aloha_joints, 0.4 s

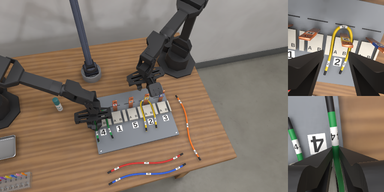R joints 63 28 85 -12 64 -103, 315 -57 47, 20 -3 -98, -15 -99 0, 7. L joints 56 -2 103 -1 78 57, 256 184 171, 2 0 -100, -2 100 -1, 30. Camera 706 -56 999, -43 24 -87, 36 93 8
[0.979, -0.037, 1.793, -0.015, 1.370, 1.001, 0.45, 1.099, 0.495, 1.476, -0.217, 1.115, -1.800, 0.10]

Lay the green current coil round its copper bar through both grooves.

[0.979, -0.037, 1.793, -0.015, 1.370, 1.001, 0.45, 1.130, 0.495, 1.512, -0.314, 1.064, -1.716, 0.00]
